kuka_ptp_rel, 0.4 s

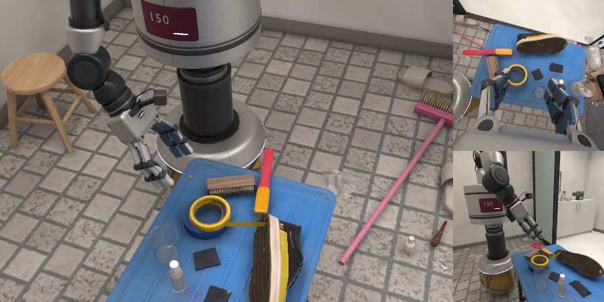R joints -2 66 98 67 35 30, 496 152 226, 0 53 -85, 100 0 0, 80. Torso joints 76. Camera 1115 563 986, -64 -29 -71, -37 93 -5

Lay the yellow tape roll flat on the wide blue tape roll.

END
